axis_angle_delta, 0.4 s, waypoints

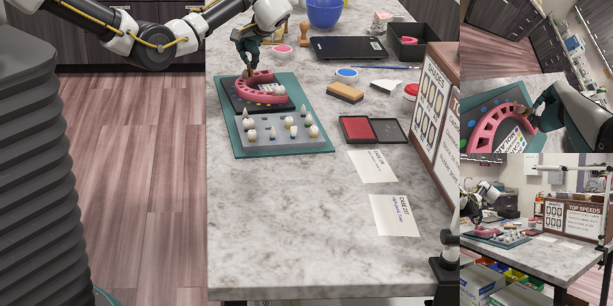R 614 -265 81, 27 3 -96, 20 98 8, 5, tips 15 33 124, 16 61 125, 7 45 63, -11 43 56, -22 42 51. Base. Camera -489 -1150 706, 64 55 -54, 66 -75 1

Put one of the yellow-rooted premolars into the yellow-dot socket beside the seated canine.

position: 0.0 0.0 -0.3; gripper: 0.0; thumb: 0.2 1.4 -0.4; index: 0.2 -1.4 -0.4; middle: 0.0 0.0 0.0; ring: 0.0 0.0 0.0; little: 0.0 0.0 0.0
base: 0.0 0.0 0.0
